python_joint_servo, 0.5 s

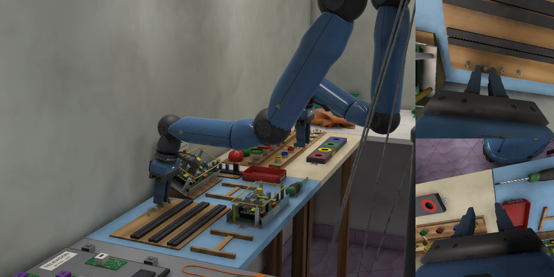R joints 17 -6 120 0 -114 -23, 370 -306 119, 0 0 -100, -9 100 0, 45. L joints -1 22 67 -1 -80 6, 608 210 32, 17 1 -99, -8 100 0, 20. Torso joints 750. Base. Camera -392 1637 650, 49 -84 -24, -86 -50 -1
right.servo_j([0.302, -0.106, 2.090, 0.000, -1.985, -0.397])
right.gripper.move(0.045)
left.servo_j([-0.018, 0.390, 1.171, -0.017, -1.389, 0.098])
left.gripper.move(0.020)
torso.move(0.750)
base.move(0.000, 0.000, 0.000)

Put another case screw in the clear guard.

left.servo_j([-0.018, 0.388, 1.193, -0.017, -1.408, 0.098])
left.gripper.move(0.000)
